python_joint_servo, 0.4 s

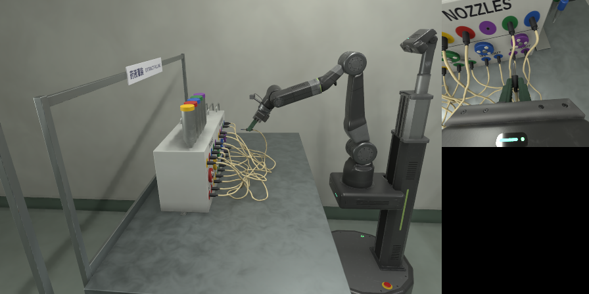R joints -4 18 89 -13 39 20, 611 -59 200, 57 -10 -82, -16 -99 1, 12. Torso joints 340. Base. Camera 566 1484 686, 12 -93 -36, -99 -11 -5
arm.servo_j([-0.064, 0.320, 1.552, -0.218, 0.682, 0.347])
arm.gripper.move(0.012)
torso.move(0.340)
base.move(0.000, 0.000, 0.000)

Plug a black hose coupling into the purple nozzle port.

arm.servo_j([-0.091, 0.452, 1.331, -0.099, 0.756, 0.158])
arm.gripper.move(0.000)
base.move(0.000, 0.000, -0.001)
